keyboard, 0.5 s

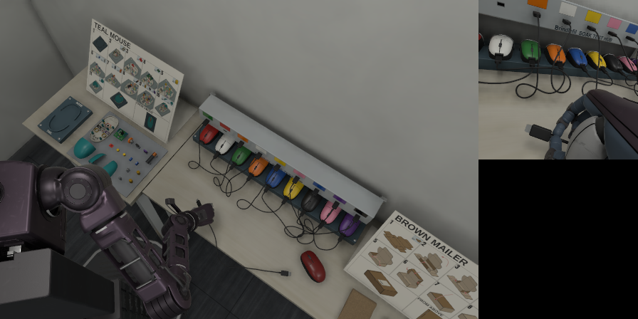R -102 1246 414, -14 91 38, 94 1 34, 0, tips 15 32 91, 16 43 92, 6 37 57, -8 35 51, -18 34 46. Base. Camera 1293, 2 90 43, 100 -2 0

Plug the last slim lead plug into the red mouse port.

B 13 15 0.0
